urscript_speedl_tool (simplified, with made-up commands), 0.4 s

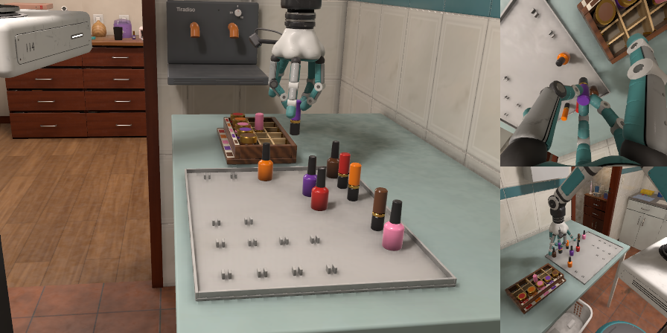R 100 232 1076, 1 100 0, 99 -1 14, 17, tips 0 -15 147, 95 -31 142, 10 14 147, -10 14 146, -96 -31 142. Base. Camera 394, 1 33 94, 100 -3 0

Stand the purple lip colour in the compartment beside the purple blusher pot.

speedl(in_tool([0.229, -0.056, -0.025, 0.00, 0.00, 0.00]), a=5)
rq_move(252)
set_thumb([0.000, 0.000, 0.000])
set_index([-0.002, 0.001, 0.001])
set_middle([0.000, 0.000, 0.000])
set_ring([0.000, 0.000, 0.000])
set_little([0.000, 0.000, 0.000])
set_base([0.000, 0.000, 0.000])
